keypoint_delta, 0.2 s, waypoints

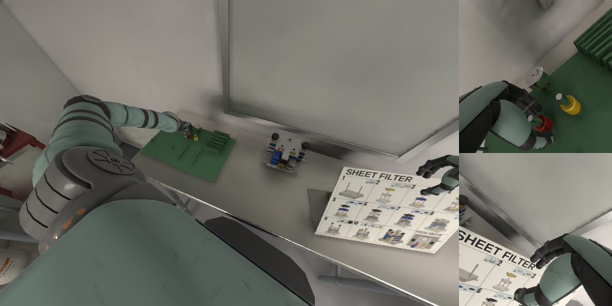R 469 337 161, 1 100 0, 53 0 85, 43, tips 12 12 104, 18 67 105, 3 67 106. L -229 631 592, 0 100 0, -23 0 -97, 32, tips 12 -17 105, 18 -62 105, 3 -62 106. Base. Head 33 54. Camera 673, 0 81 59, 100 0 0

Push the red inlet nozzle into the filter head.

R500500499498500497502500504t500500500m500501500 L500504500500500505499500496t500500500i500501500m500500500 B500500500 E500500
